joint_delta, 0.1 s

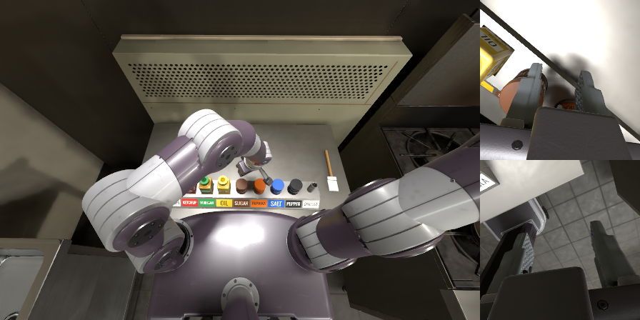R joints 68 11 20 124 0 25 -53, 166 -457 1070, 0 0 -100, -26 -97 0, 62. L joints -45 12 62 78 -32 31 102, 358 -24 984, 21 17 -96, 49 -87 -5, 37. Torso joints 829. Base. Head 0 60. Camera 8 -2 1688, 50 0 -87, 0 -100 0

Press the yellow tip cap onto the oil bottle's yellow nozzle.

R500501500499499500501500 L604536472505543480379500
